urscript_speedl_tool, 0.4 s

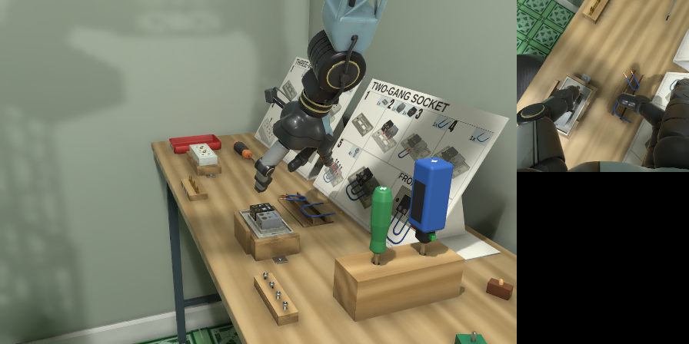R 45 344 911, -30 87 39, 69 -8 72, 64, tips 0 -53 176, 30 121 161, 0 34 161, -30 121 160. Camera 459, 0 35 94, 100 0 0

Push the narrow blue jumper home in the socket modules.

speedl(in_tool([0.001, 0.049, 0.019, 0.14, -0.16, -0.40]), a=5)
rq_move(201)
set_thumb([0.000, 0.032, -0.041])
set_index([0.000, 0.000, 0.000])
set_middle([0.000, -0.033, 0.001])
set_ring([0.000, 0.000, 0.000])
